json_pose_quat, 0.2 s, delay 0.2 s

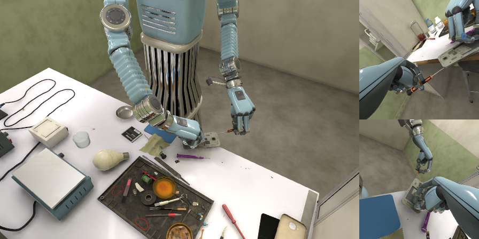R 308 267 21, 7 -9 -99, -61 78 -11, 0, tips 17 77 125, 26 89 127, 6 87 125, -10 65 57, -22 62 51. L 136 390 11, 4 2 -100, -66 -75 -4, 6, tips 15 -79 126, 25 -101 127, 6 -101 127, -10 -64 58, -22 -62 51. Camera 772 489 679, -60 -34 -72, -51 86 2
{"right": {"position": [0.308, 0.267, 0.021], "rotation": [0.020, -0.327, 0.943, -0.053], "gripper": 0.000, "thumb": [0.017, 0.077, 0.125], "index": [0.026, 0.089, 0.127], "middle": [0.006, 0.087, 0.125], "ring": [-0.010, 0.065, 0.057], "little": [-0.022, 0.062, 0.051]}, "left": {"position": [0.136, 0.390, 0.011], "rotation": [0.018, -0.935, 0.353, -0.017], "gripper": 0.006, "thumb": [0.015, -0.079, 0.126], "index": [0.025, -0.101, 0.127], "middle": [0.006, -0.101, 0.127], "ring": [-0.010, -0.064, 0.058], "little": [-0.022, -0.062, 0.051]}}

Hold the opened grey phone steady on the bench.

{"right": {"position": [0.307, 0.266, 0.009], "rotation": [0.021, -0.329, 0.943, -0.044], "thumb": [0.017, 0.082, 0.122], "index": [0.024, 0.085, 0.125], "middle": [0.006, 0.085, 0.125], "ring": [-0.009, 0.065, 0.058], "little": [-0.022, 0.063, 0.051]}, "left": {"position": [0.141, 0.388, 0.024], "rotation": [0.039, -0.933, 0.354, 0.052], "gripper": 0.000, "thumb": [0.017, -0.094, 0.120], "index": [0.023, -0.089, 0.123], "middle": [0.006, -0.091, 0.124], "ring": [-0.011, -0.065, 0.058], "little": [-0.021, -0.062, 0.050]}}
